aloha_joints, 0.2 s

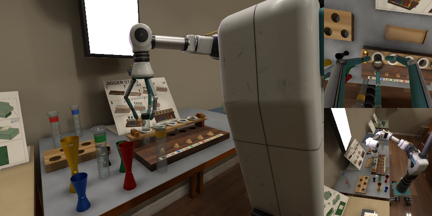R joints 113 38 -94 100 -77 94 1, 509 -95 139, -1 -1 -100, -50 -87 1, 53, tips 0 -33 200, 28 16 200, -28 17 200. Torso joints 251. Base. Camera -12 303 308, 71 -67 -21, -69 -72 -3
[1.977, 0.672, -1.647, 1.743, -1.341, 1.641, 0.021, 0.30, 0.000, -0.033, 0.200, 0.028, 0.016, 0.200, -0.028, 0.017, 0.200, 0.251, 0.000, 0.000, 0.000]

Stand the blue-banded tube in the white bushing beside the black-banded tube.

[1.983, 0.668, -1.643, 1.737, -1.335, 1.648, 0.020, 0.33, 0.000, -0.038, 0.200, 0.032, 0.018, 0.200, -0.032, 0.019, 0.200, 0.251, 0.000, 0.000, 0.000]
